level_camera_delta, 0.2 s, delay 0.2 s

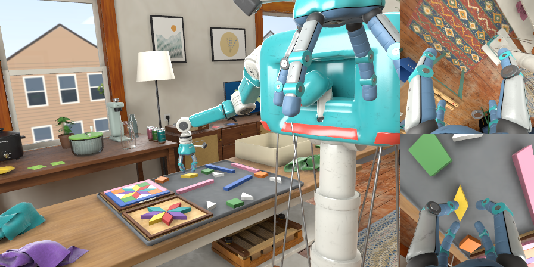R -88 426 1410, 1 100 -1, -65 0 -76, 44, tips 0 -29 123, 29 0 124, 0 29 123, -29 0 123. L 140 31 324, 0 100 -1, -59 1 81, 126, tips 0 73 123, 73 0 123, 0 -73 123, -73 0 123. Base. Camera 479, -1 18 98, 100 7 0

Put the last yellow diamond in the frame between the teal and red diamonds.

R504505517501501501500t500500500i500500500m500500500r501500500 L500500500500500500500
